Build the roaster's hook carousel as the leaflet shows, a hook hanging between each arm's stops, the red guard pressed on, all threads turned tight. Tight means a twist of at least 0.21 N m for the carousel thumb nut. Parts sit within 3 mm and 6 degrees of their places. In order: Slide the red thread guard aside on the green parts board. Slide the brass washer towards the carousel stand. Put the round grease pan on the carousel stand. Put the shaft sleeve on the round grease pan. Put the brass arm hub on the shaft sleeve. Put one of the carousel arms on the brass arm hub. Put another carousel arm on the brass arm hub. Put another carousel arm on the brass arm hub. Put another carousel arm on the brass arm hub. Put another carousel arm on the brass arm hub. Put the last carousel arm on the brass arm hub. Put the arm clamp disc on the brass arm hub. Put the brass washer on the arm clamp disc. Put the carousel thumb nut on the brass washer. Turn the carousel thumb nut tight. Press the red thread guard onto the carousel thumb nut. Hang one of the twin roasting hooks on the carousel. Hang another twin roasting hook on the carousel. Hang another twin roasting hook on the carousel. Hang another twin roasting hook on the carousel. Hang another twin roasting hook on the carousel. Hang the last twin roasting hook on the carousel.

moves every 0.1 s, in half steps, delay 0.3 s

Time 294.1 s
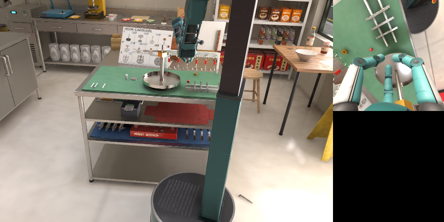C529 R541641662506600496412504454022t500481652i517510652m483510652e529600593

R585580482510544503500
R561574487511534505500
R531560492508520503500
R510540499504508502500
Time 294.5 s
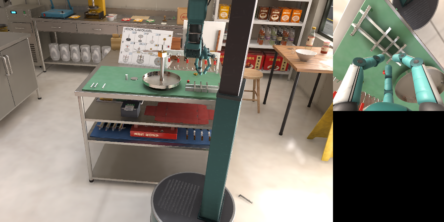C529 R563658658504600495401503488022t500481653i517510652m483510652e537600593

R500518500
hold
hold
hold
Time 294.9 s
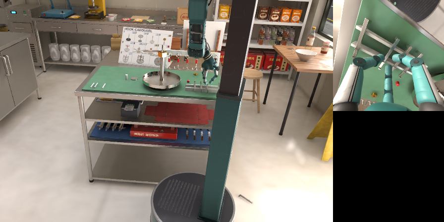C529 R572672656500600500400500506022t500481653i517510652m483510652e541599594

R500510498
R500522498500502498500t500501500
R500524498i499500500
R498522500t500502500i498499500m502499500
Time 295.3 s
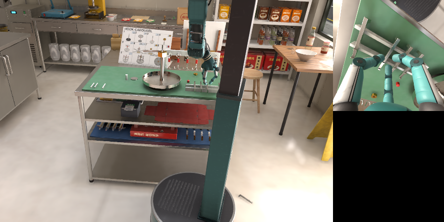C529 R571672656500600500400500506022t500481653i517510652m483510652e541599594

R498516500t500503499i497498499m503498499
R500510500t500508496i491495495m510494495
R500506500t500501500i499499500m501499500
Rt500504498i496498498m504498498
